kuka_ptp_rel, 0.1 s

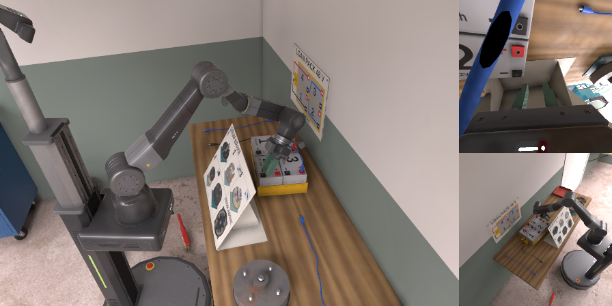R joints -29 59 60 -6 95 9, 553 171 153, -44 -36 -82, 40 -90 18, 30. Torso joints 523. Base. Camera 525 -834 1013, -9 79 -61, 100 7 -6

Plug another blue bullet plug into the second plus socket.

PTP_REL {A1 2.51, A2 0.39, A3 -1.18, A4 3.28, A5 0.27, A6 2.90}
